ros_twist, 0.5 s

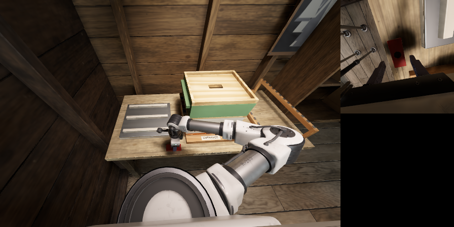R 567 -46 73, 0 0 -100, 100 1 0, 66. Base. Camera 248 -4 733, 65 -4 -76, -5 -100 0

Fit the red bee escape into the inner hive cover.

twist: {linear: {x: 0.000, y: 0.000, z: -0.027}, angular: {x: 0.00, y: 0.00, z: 0.00}}
gripper: {position: 0.066}
cmd_vel: {linear: {x: 0.000, y: 0.000}, angular: {z: 0.000}}
